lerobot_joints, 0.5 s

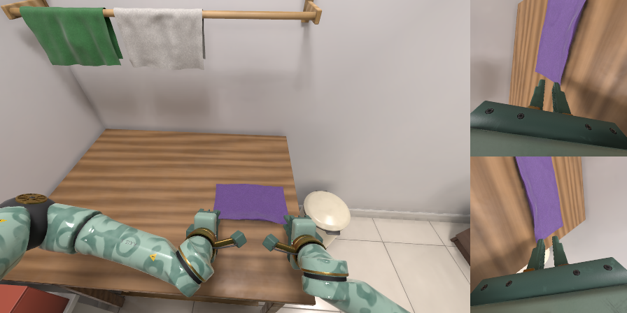R joints 6 34 -48 129 3 -84 -5, 406 -150 113, 78 5 -63, 63 -3 78, 16. L joints 65 27 -110 121 28 -104 49, 419 54 118, 77 -14 -62, -63 3 -78, 16. Torso joints 328. Base. Head 0 46. Camera 150 0 645, 70 0 -72, 0 -100 0
{"right_j1.pos": 6.1, "right_j2.pos": 33.7, "right_j3.pos": -47.7, "right_j4.pos": 128.7, "right_j5.pos": 3.4, "right_j6.pos": -83.8, "right_j7.pos": -4.6, "right_grip.pos": 15, "left_j1.pos": 65.1, "left_j2.pos": 26.9, "left_j3.pos": -110.1, "left_j4.pos": 121.2, "left_j5.pos": 27.6, "left_j6.pos": -103.9, "left_j7.pos": 48.7, "left_grip.pos": 15, "t1.pos": 328.0, "forward.pos": 0.0, "left.pos": 0.0, "turn_left.pos": 0.0, "pan.pos": -0.1, "tilt.pos": 45.8}

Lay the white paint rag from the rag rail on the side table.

{"right_j1.pos": 9.1, "right_j2.pos": 32.3, "right_j3.pos": -46.2, "right_j4.pos": 130.6, "right_j5.pos": 6.1, "right_j6.pos": -87.1, "right_j7.pos": -6.6, "right_grip.pos": 35, "left_j1.pos": 69.4, "left_j2.pos": 29.5, "left_j3.pos": -109.9, "left_j4.pos": 124.0, "left_j5.pos": 28.5, "left_j6.pos": -103.5, "left_j7.pos": 47.9, "left_grip.pos": 35, "t1.pos": 327.5, "forward.pos": 0.0, "left.pos": 0.0, "turn_left.pos": 0.0, "pan.pos": -0.1, "tilt.pos": 45.7}
